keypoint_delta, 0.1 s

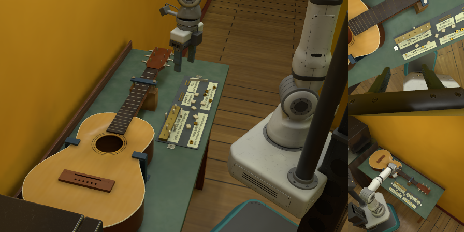R 65 647 1110, 0 100 -1, 56 1 83, 66. Base. Camera 940, 3 61 79, 100 -5 0

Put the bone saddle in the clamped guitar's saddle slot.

R512529545523501529477500474 B500500500
